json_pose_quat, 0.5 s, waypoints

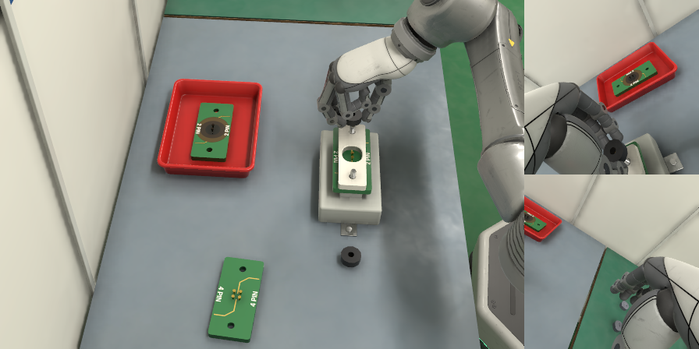R 509 -107 224, 0 0 -100, 100 0 0, 104, tips 9 -10 133, 25 112 135, 7 113 135, -11 113 131. L 584 239 106, 0 0 -100, -96 -29 0, 21, tips 15 -31 134, 26 -69 135, 7 -69 135, -11 -47 60. Camera 548 1048 883, 14 -64 -75, -98 -21 0
{"right": {"position": [0.509, -0.107, 0.224], "rotation": [0.000, -0.707, -0.707, 0.001], "gripper": 0.104, "thumb": [0.009, -0.010, 0.133], "index": [0.025, 0.112, 0.135], "middle": [0.007, 0.113, 0.135], "ring": [-0.011, 0.113, 0.131]}, "left": {"position": [0.584, 0.239, 0.106], "rotation": [0.001, -0.805, 0.594, 0.002], "gripper": 0.021, "thumb": [0.015, -0.031, 0.134], "index": [0.026, -0.069, 0.135], "middle": [0.007, -0.069, 0.135], "ring": [-0.011, -0.047, 0.060]}}

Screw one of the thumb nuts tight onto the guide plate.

{"left": {"position": [0.582, 0.239, 0.099], "gripper": 0.007, "thumb": [0.015, -0.042, 0.132], "index": [0.025, -0.064, 0.134], "middle": [0.007, -0.064, 0.133]}}
